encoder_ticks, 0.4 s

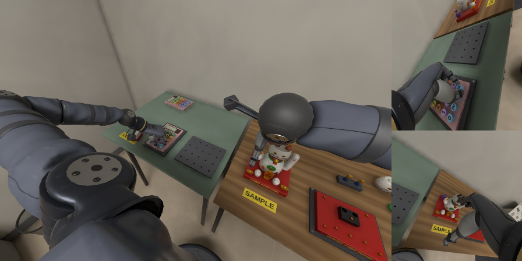R joints 107 5 -90 110 -109 95 -76, 433 85 270, 0 0 -100, 100 0 0, 96, tips 15 -12 123, 21 106 124, 4 106 125, -13 107 122, -28 104 102. L joints 61 106 -97 104 137 -30 -73, 340 508 43, 3 -1 -100, -83 56 -3, 5, tips 16 -31 124, 16 -59 126, 7 -44 63, -10 -43 56, -22 -42 51. Torso joints 684. Base. Camera 111 56 600, 53 49 -69, 67 -74 0
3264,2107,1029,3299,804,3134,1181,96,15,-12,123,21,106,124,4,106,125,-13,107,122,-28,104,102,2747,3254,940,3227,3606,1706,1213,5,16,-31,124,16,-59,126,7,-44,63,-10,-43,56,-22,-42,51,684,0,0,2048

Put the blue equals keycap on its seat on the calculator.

3264,2107,1029,3299,804,3134,1181,96,15,-12,123,21,106,124,4,106,125,-13,107,122,-28,104,102,2747,3245,936,3219,3609,1710,1209,0,18,-47,119,19,-44,121,7,-45,63,-11,-43,56,-22,-42,50,684,0,0,2048
